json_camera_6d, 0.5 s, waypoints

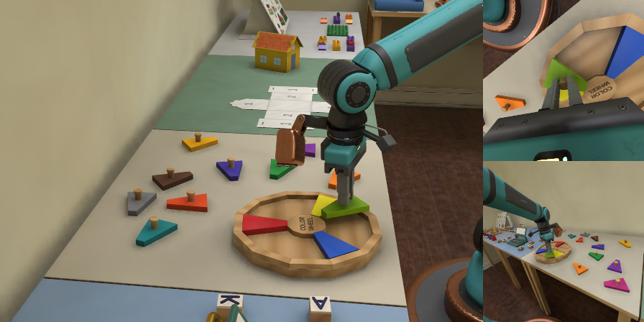R 202 68 1230, 7 89 44, -45 42 -79, 16. Camera 632, 0 -91 -41
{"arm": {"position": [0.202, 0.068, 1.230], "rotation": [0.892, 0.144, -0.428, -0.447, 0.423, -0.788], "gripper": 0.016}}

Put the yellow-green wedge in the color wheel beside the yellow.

{"arm": {"position": [0.199, 0.079, 1.234], "rotation": [0.890, 0.143, -0.433, -0.451, 0.412, -0.792], "gripper": 0.000}}
